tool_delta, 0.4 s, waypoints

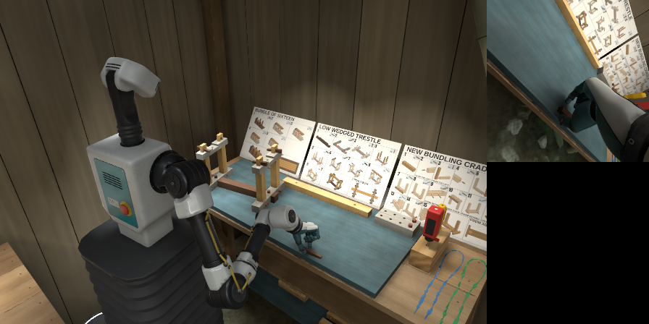R 175 916 1027, 21 97 -15, 59 0 81, 15, tips 15 26 124, 15 68 126, 7 43 74, -10 40 66, -21 39 59. Base. Camera 960, -3 47 88, 100 7 0

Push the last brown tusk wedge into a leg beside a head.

R502500504500500500494t500505500i500494500m500500500r500500499l500500500 B500500500
